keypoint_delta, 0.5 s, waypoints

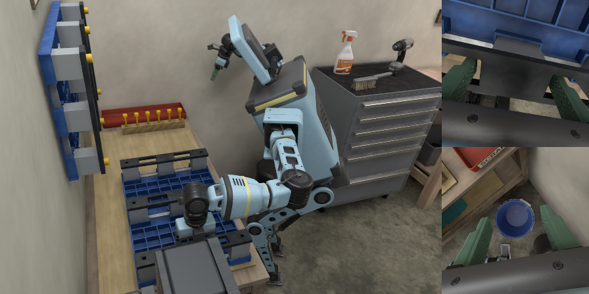R -2 746 1804, -37 93 4, 11 0 99, 61. L -36 871 722, 0 100 -1, 95 0 32, 90. Base. Camera 974, 3 56 83, 100 -5 0

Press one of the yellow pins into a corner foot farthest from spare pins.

R500500500 L497458513497501505498500503 B500500500
